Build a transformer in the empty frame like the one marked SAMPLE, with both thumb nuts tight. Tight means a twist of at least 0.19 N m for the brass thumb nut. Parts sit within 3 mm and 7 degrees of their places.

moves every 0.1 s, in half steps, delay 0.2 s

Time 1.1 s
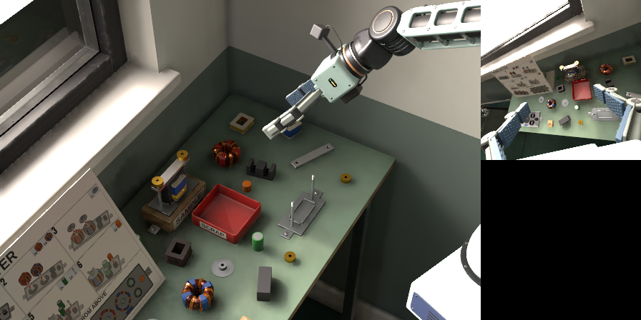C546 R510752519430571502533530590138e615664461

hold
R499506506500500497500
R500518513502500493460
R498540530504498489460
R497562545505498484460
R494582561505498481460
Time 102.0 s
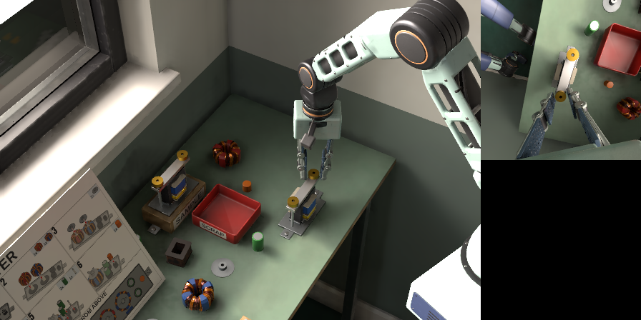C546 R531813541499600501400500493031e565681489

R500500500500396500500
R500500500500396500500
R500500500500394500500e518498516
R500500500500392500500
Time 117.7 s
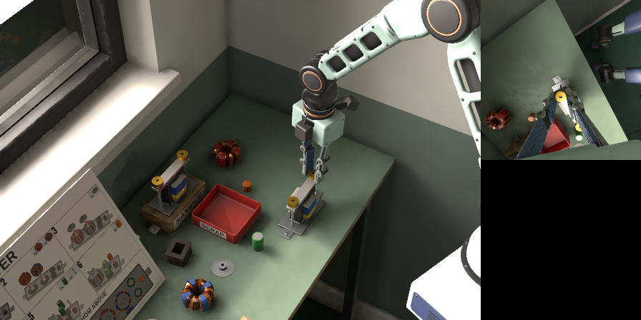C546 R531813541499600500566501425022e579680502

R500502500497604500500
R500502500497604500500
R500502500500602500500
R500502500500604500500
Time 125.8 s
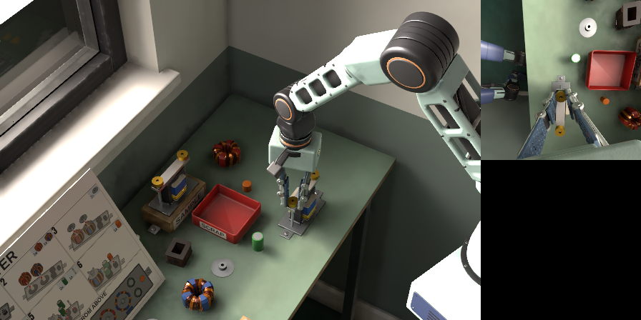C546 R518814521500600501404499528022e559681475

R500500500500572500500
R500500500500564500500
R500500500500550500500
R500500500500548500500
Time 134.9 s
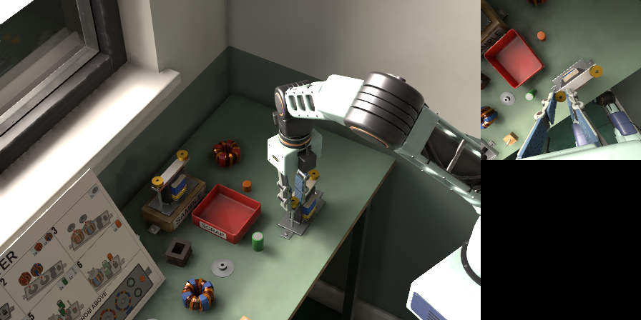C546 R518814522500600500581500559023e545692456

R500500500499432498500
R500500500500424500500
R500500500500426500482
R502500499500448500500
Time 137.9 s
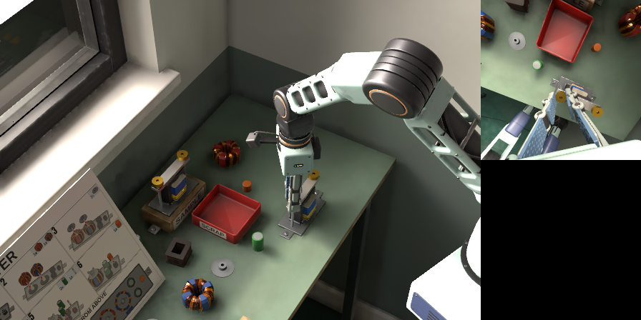C546 R518814521500600501488499599023e552685466

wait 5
R500496500500518500500
R500496500500536500500
R500496500500544500500
R500496500500546500500
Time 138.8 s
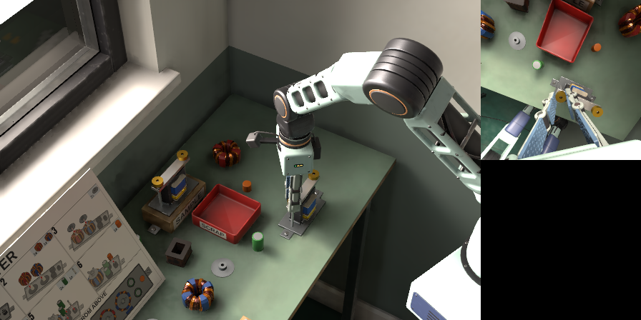C546 R518814521500600501489499599022e552685465

R502496499500544500500
R502496499500542500500
R502496499502526499500
R502496499
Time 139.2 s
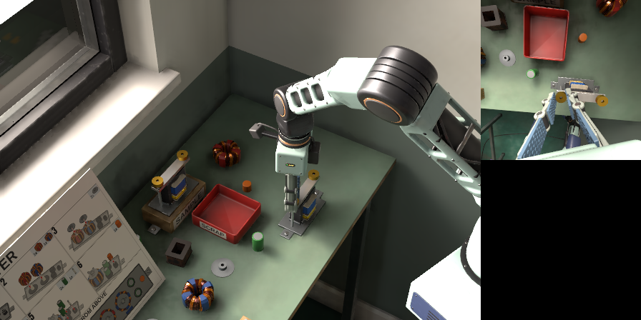C546 R518814522499600500525500597024e550686463

hold
hold
R502496499500518500500
R502496499500534500500
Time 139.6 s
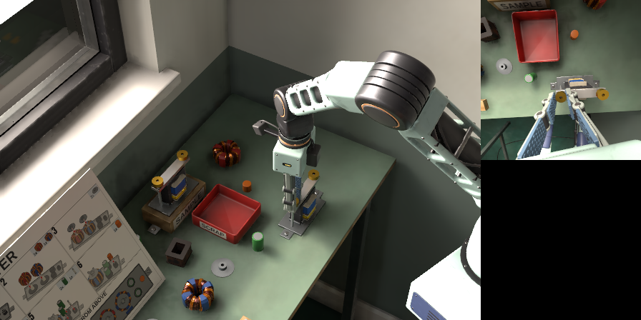C546 R518814522500600501535499593024e549687462

R500496500500540500500e489510483
R500496500500538500500
R498496501500524500500
hold
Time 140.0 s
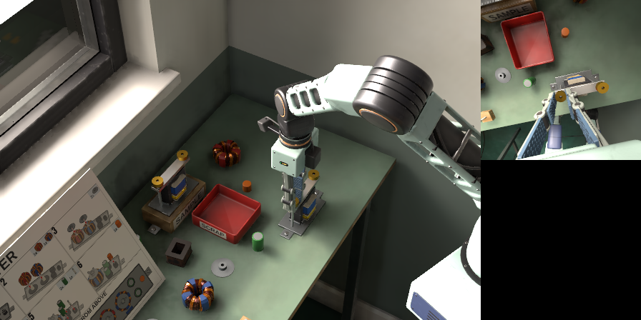C546 R518814521500600500554500584023e548688460

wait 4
R500494500
hold
hold
R500494500501486502514
R500494500501470502509
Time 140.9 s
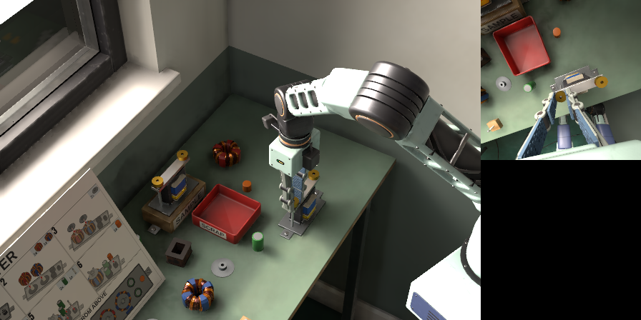C546 R518814522500600500563500578022e547689459

R500494500500448500500
R500498497499430498500
R499502498500424500500
R500502500500426500481
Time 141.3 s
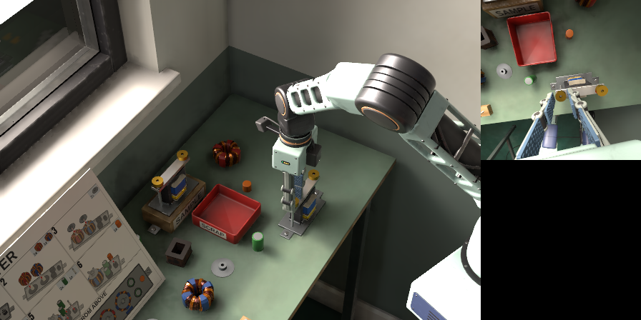C546 R518813522500600500537500593032e549687461

R502500499500448500500
R500500500500470500500
R500500500500488500500
hold
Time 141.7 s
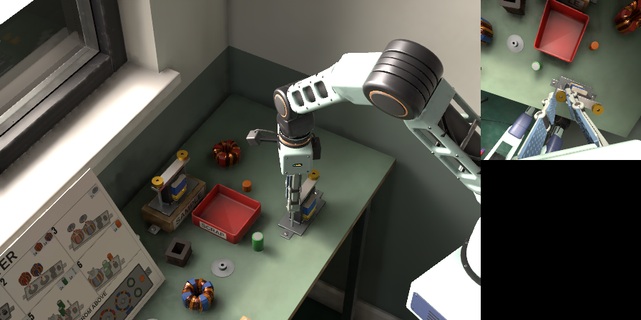C546 R518813521500600501492499600023e552685465

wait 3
R500502500
hold
hold
R500502500500518500500
R500502500500536500500
R500502500500544500500
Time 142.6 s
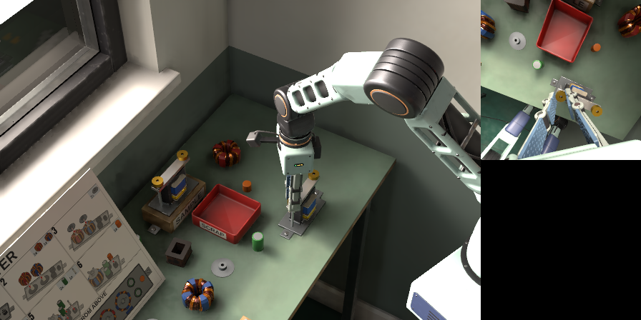C546 R518813521500600501489499599022e553685466

R500502500500546500500
R500502500500544500500
R500502500500540500500
R500502500500526500500
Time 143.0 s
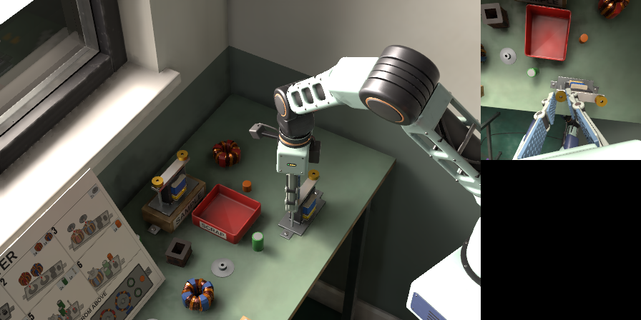C546 R518813522500600500522500598024e551686463

hold
hold
R500502500500518500500
R500502500500536500500
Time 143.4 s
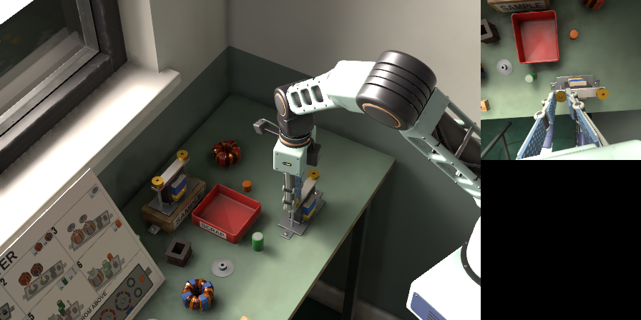C546 R518813522499600500537500593024e550687462

R500502500500542500500
R500500500500540500500e487514480
R500500500500524500500
hold
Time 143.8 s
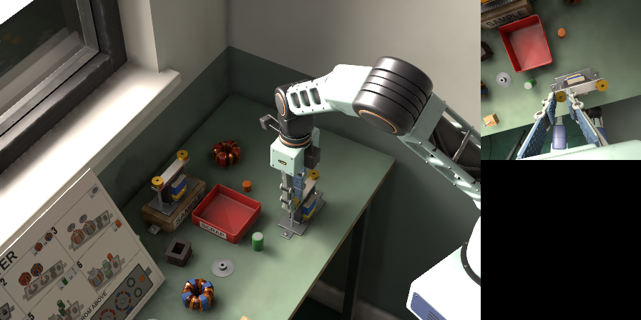C546 R518813522499600500559500581023e548688460

hold
R500500500502518499500
R500500500502530499500
R500500500500524500500
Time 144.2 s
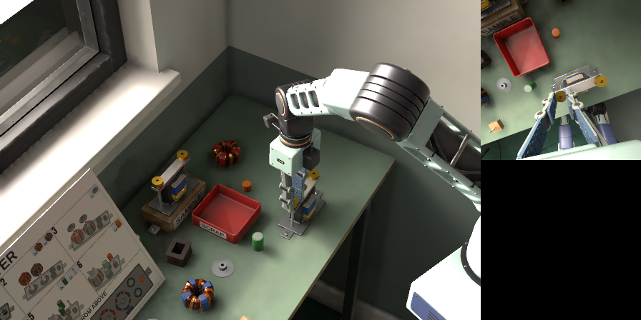C546 R518814522499600500564500577022e547690458

hold
hold
R500500500500502500515
R500500500500502500511
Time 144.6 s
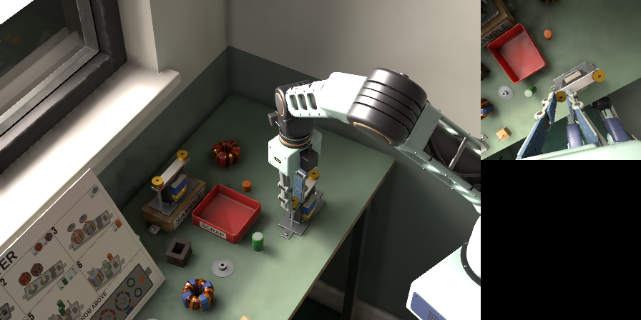C546 R518814522500600501574500567023e546691457

hold
hold
hold
hold
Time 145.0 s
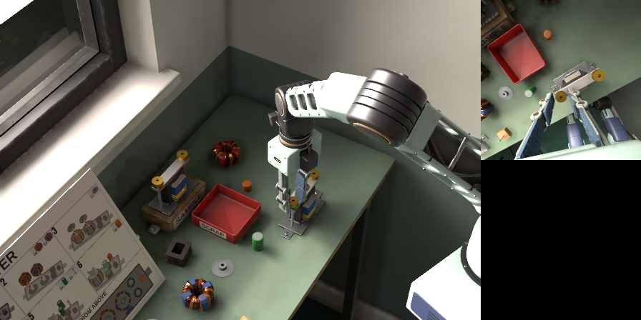C546 R518814522500600501575500566034e546691457

R500488500
R502470499500498500500
R505444496505490503500
R511424491510482510526
R523418484516472518500
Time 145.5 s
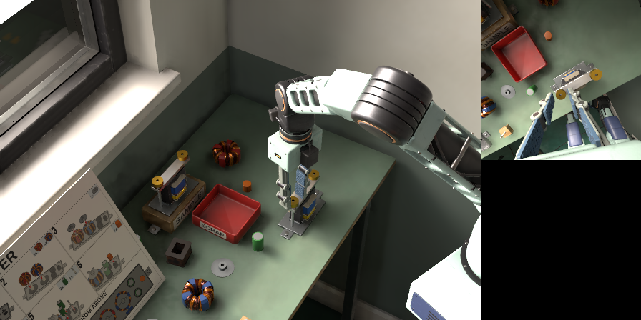C546 R518809521499600501574500567034e547689456

R530422479519466521500
R530438479515468519500
R525460483510474515500
R519476488506482511500
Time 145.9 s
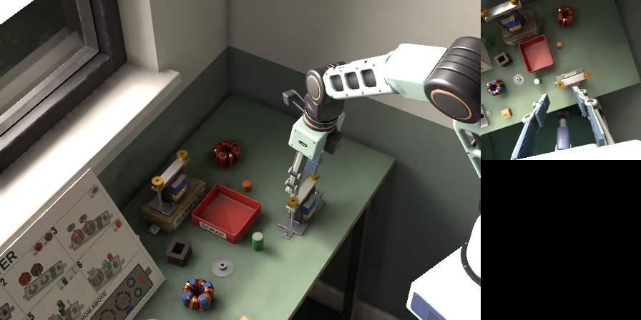C546 R524792518484598512558500582060e571673451

R511488491505490506500
R505496496
hold
hold
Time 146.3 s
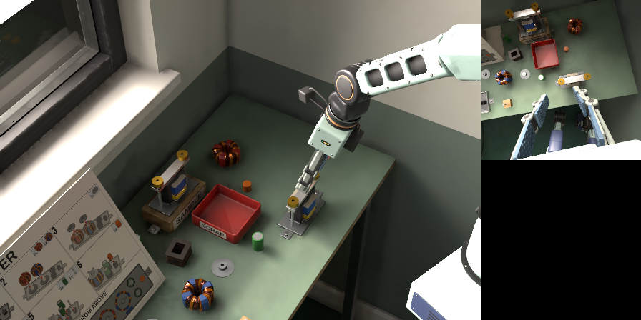C546 R527787515475596514548500588060e591666455

hold
hold
hold
hold
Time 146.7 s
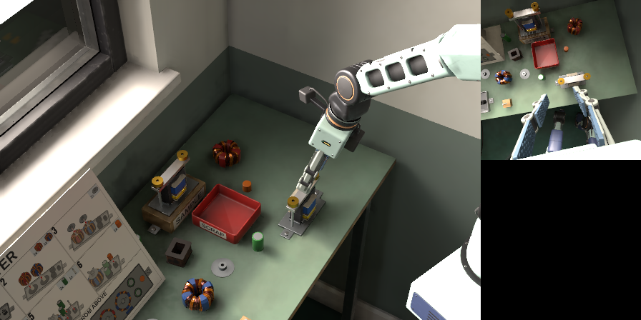C546 R527787515475596514548500588060e592666455

hold
hold
hold
hold
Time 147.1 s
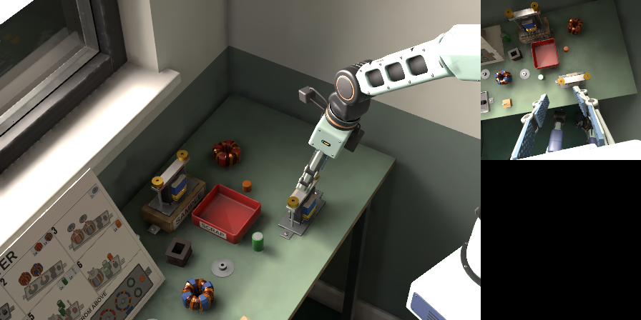C546 R527787515476596514548500588060e591666455

hold
hold
hold
hold
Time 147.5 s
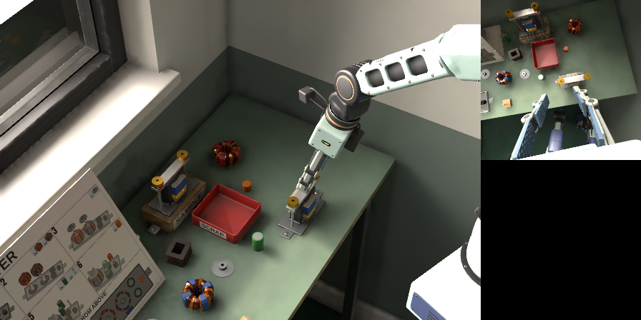C546 R527787515476596514548500588060e591666455

done
